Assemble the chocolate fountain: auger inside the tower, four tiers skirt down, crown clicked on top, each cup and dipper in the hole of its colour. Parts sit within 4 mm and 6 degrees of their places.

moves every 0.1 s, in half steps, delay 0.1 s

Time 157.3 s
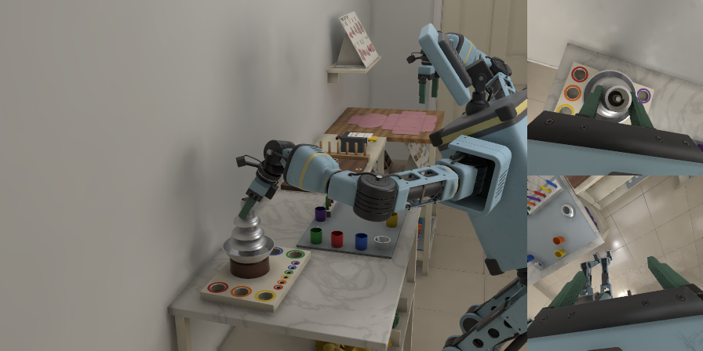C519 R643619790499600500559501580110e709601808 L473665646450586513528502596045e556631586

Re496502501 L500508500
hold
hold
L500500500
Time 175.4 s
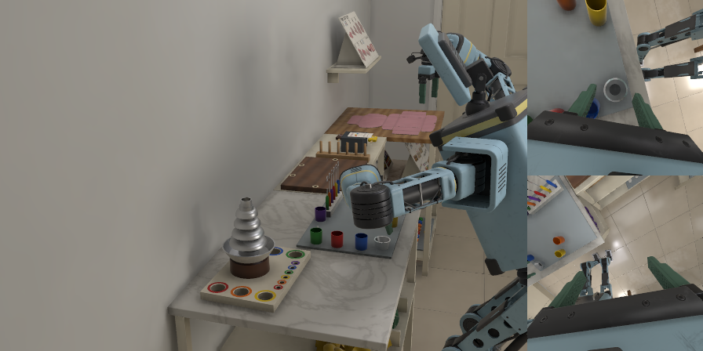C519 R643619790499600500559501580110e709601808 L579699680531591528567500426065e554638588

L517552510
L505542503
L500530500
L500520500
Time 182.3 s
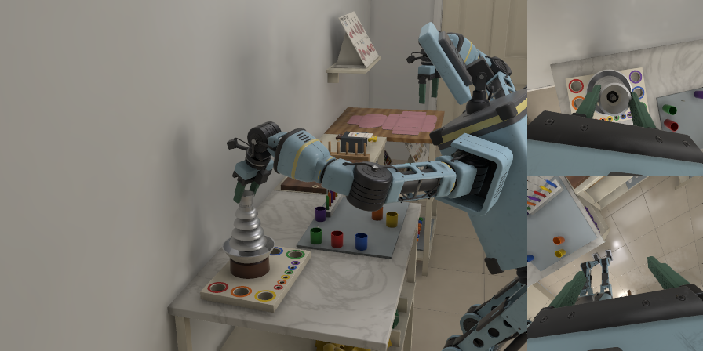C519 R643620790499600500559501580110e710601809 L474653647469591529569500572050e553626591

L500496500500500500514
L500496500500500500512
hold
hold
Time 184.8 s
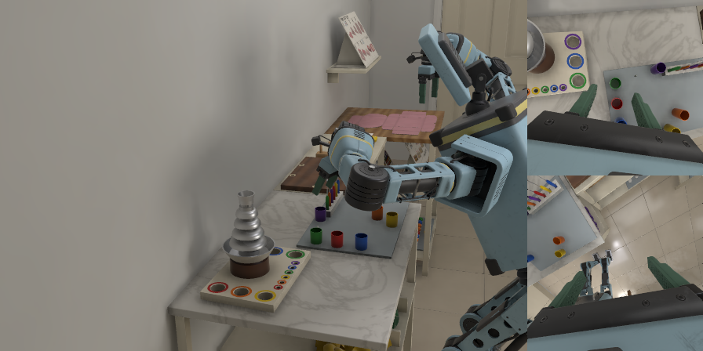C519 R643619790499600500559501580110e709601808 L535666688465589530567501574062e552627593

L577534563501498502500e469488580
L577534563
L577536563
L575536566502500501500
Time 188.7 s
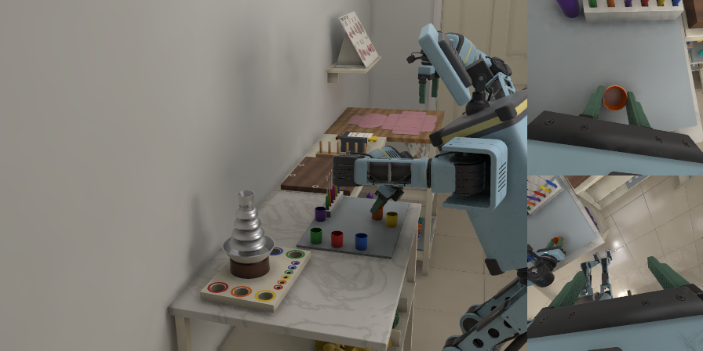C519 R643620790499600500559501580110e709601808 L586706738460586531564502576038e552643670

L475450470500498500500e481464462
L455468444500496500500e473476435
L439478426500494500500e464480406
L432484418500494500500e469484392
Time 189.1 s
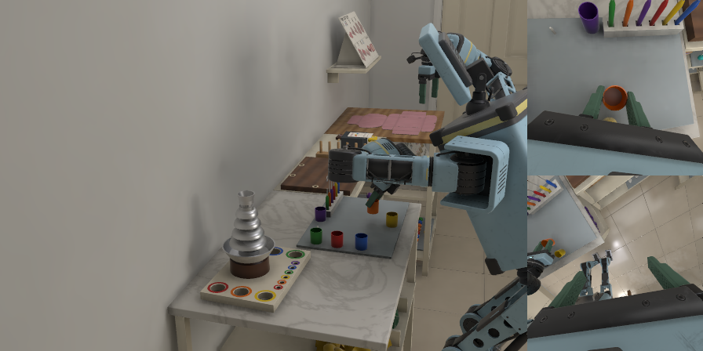C519 R644620790499600500559501580110e710601808 L579696729460586531563502578038e548636661

L429488414500492500500e474488381
L429488414500492500500e486490381
L431486414498494501500e496490378
L431486414498494501500e505492376
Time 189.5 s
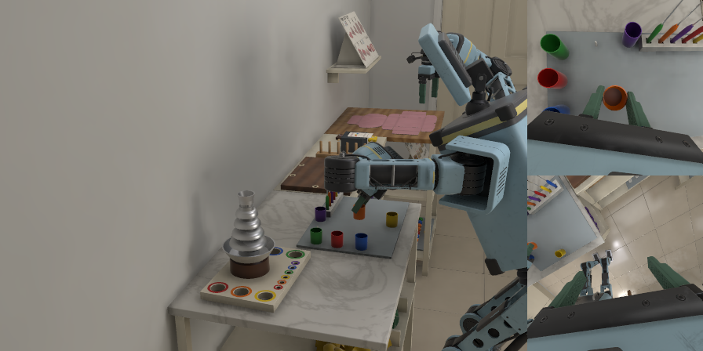C519 R643619790499600500559501580110e710601808 L564693711459586529559501581038e543633636

L429488414500494500500e517494372
L429488414500494500500e526494374
L432486416500494500500e535494384
L432488416500492500500
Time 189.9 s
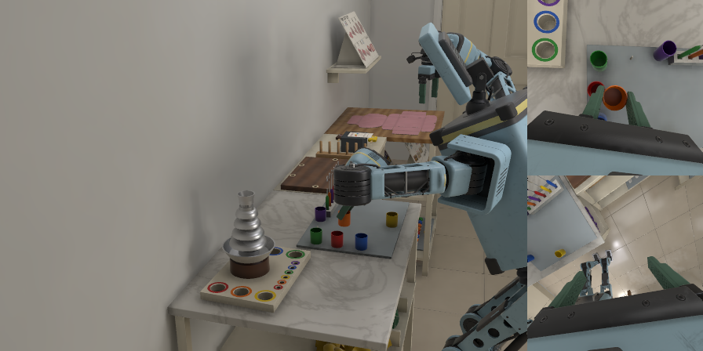C519 R643620790499600500559501580110e710601808 L549691692458587527555502583038e546632608

L430484416500492500500
L429486414500494500500
L429486414499494502500
L429486414499494502500e556504427
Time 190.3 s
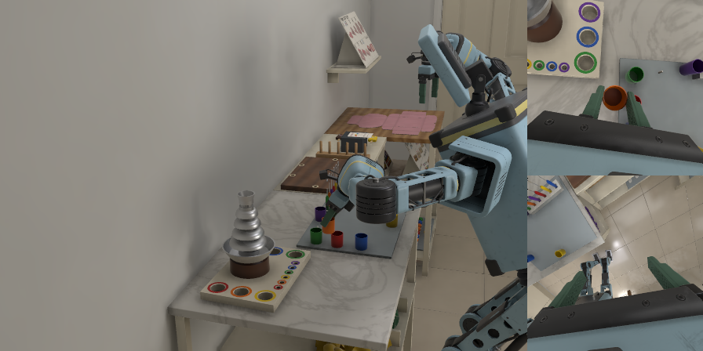C519 R643619790499600500559501580110e709601808 L533688673457587525551501586038e556633585

L430488416500494500500
L429488414500492500500
L429490414500492500500
L429484414500494500500
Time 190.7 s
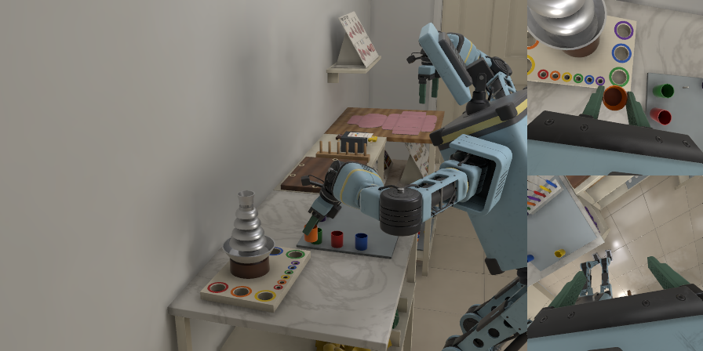C519 R643620790499600500559501580110e710601808 L518685655455587522547502588038e568635571

L429486414500494500500
L429486414501494502500
L430486416499494502500
L430488416498492501500e511506495
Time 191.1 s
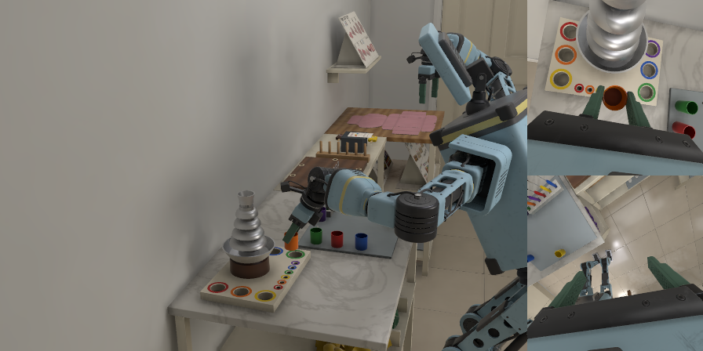C519 R643619790499600500559501580110e710601808 L503682636454587521543501590038e576636564

L427490415500492500500e504506499
L425496422500494500500e495500506
L419514436501494502500e478494517
L414536456501492502500
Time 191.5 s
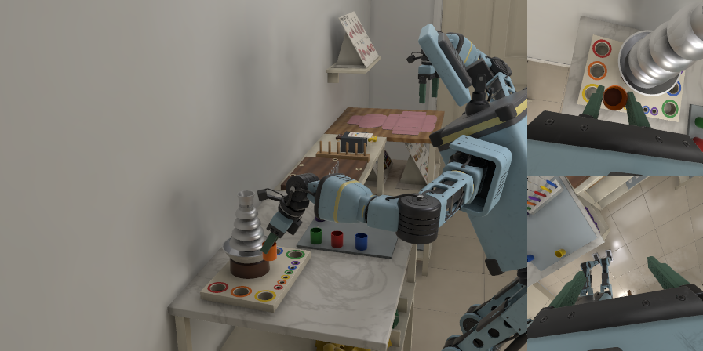C519 R644619790499600500559501580110e709601808 L486681618454587518539501592038e576637564

L414558477498492501500
L421570492498494501500
L446570499500496500500
L471558502
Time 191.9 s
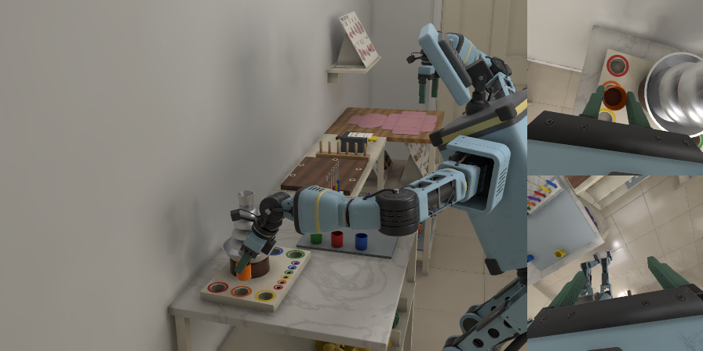C519 R643620790499600500559501580110e710601808 L469693613453587516535502594038e567636572

L490536503501498502500
hold
L502502501
hold
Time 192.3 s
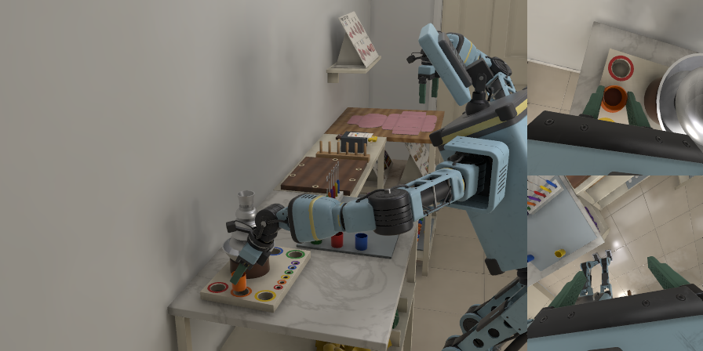C519 R644619790499600500559501580110e709601808 L467699613452586515533502594038e563637576

hold
L502506501499500498500
L507514502498500499500
L507520502
L502520499e498496501
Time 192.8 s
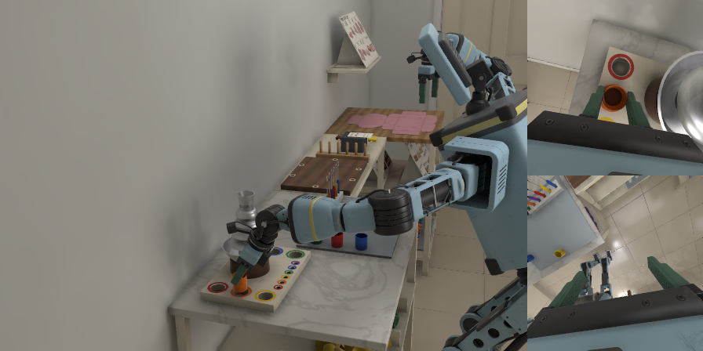C519 R643619790499600500559501580110e709601808 L468701613453587515533502594038e563637576

L500522500
L500522500
L499522498
L499514498
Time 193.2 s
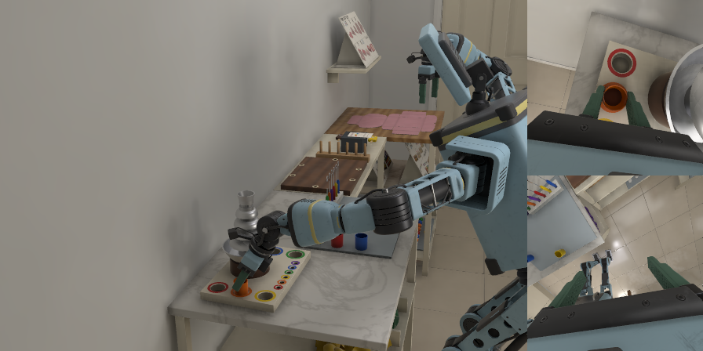C519 R644619790499600500559501580110e709601808 L468706613453587514534503594038e563637577

L500506500
hold
hold
L500500500500500500516
hold
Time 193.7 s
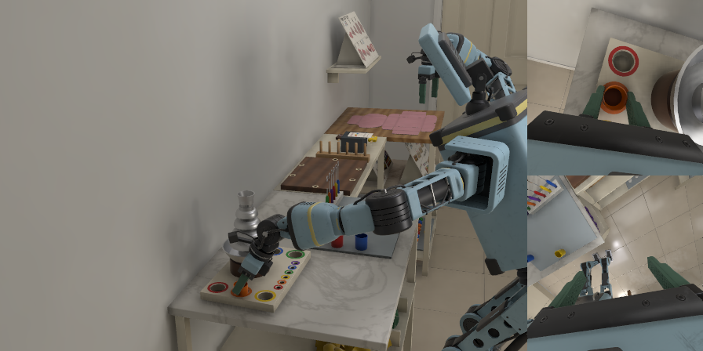C519 R643619790499600500559501580110e709601808 L468707613453587514534503594038e563637577

hold
hold
hold
hold
L508474498
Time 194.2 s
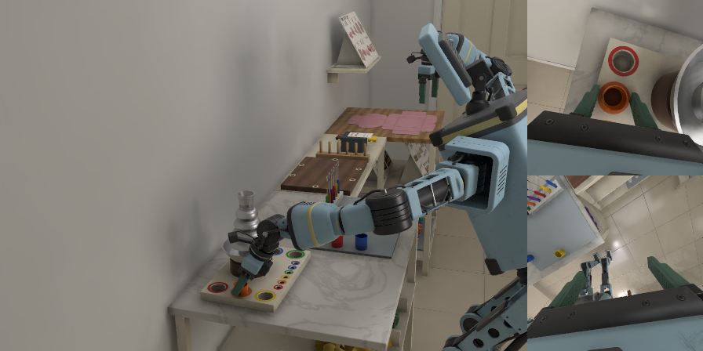C519 R643619790499600500559501580110e709601808 L468707613453587514534503594054e563637577

L519450494
L544450487501496502500
L571468486501494504500
L587480500502492506500
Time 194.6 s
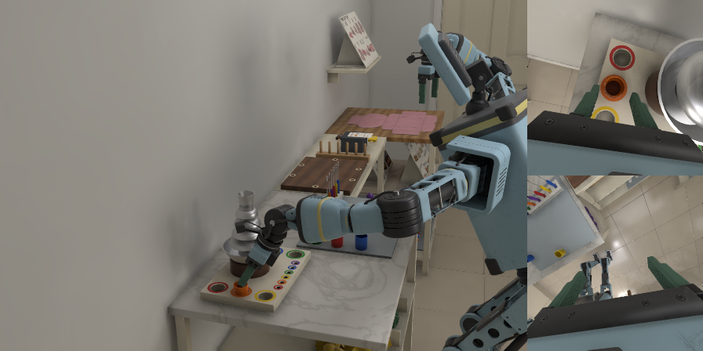C519 R643620790499600500559501580110e709601808 L475699612451586514532503595054e568637571

L592486521502492506500
L582490551502492506500
L572488577502490506500
L566488589502490506500
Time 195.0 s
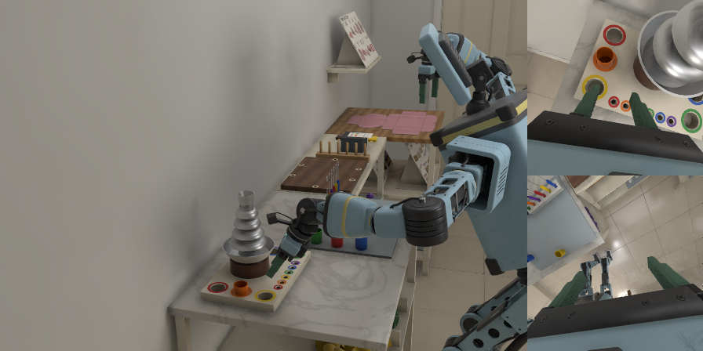C519 R644619790499600500559501580110e709601808 L493696619446583512525503597054e580637562

L565488587502492506500
L564486585502492506500
L564486585502492506500
L563488588501492504500
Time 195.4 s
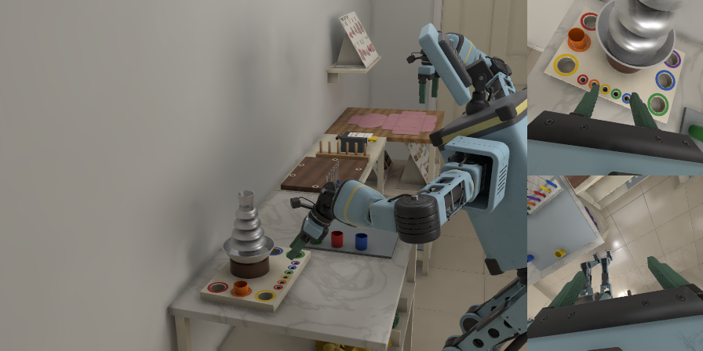C519 R644619790499600500559501580110e709601808 L507692638441580509519503598054e576637564

L563486586501492504500
Re500500500 L563486586500490506500e436490565
L562488584500490506500e429486579
L562486584502492506500e431486593
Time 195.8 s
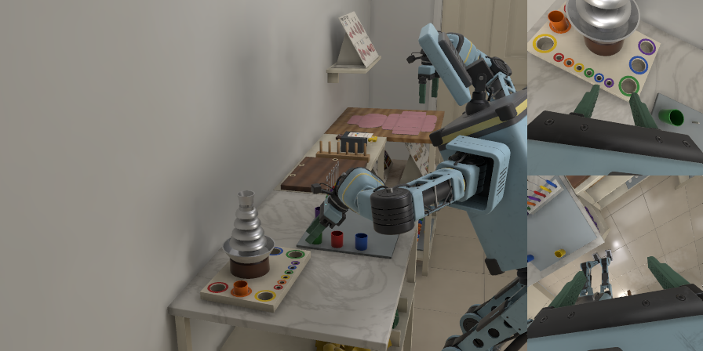C519 R643619790499600500559501580110e709601808 L521689656437577505512503599054e564636575

L566490585502492506500e431486608
L566494583502492506500
L569502580500490506500
L569512574500490506500
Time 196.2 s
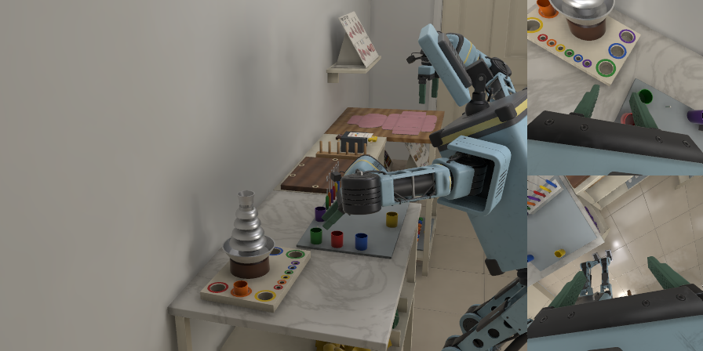C519 R643620790499600500559501580110e709601808 L535687675433574502505502600054e550633597

L563522565502492506500
L540536545e488524587
L516544525501498502500e495520547
L502530508
